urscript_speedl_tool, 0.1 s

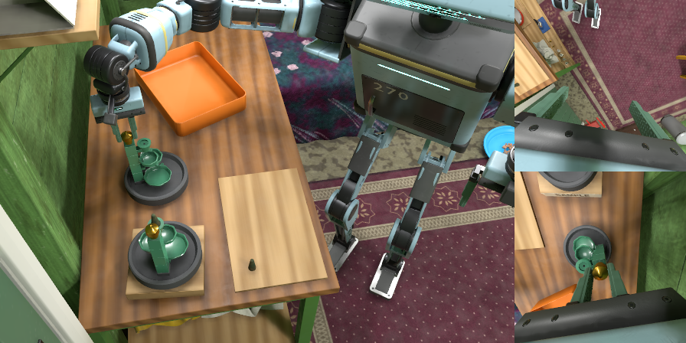R -315 880 837, 0 100 -1, -95 0 -30, 27. L 438 755 522, 0 100 0, 85 0 -52, 110. Base. Camera 1880, 0 77 63, 100 0 0

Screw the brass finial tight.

speedl(in_tool([0.000, 0.000, 0.000, 0.00, 0.00, 2.16]), a=5) # right
rq_move(214) # right
speedl(in_tool([0.000, 0.000, 0.000, 0.00, 0.00, 0.00]), a=5) # left
rq_move(0) # left
set_base([0.000, 0.000, 0.00])
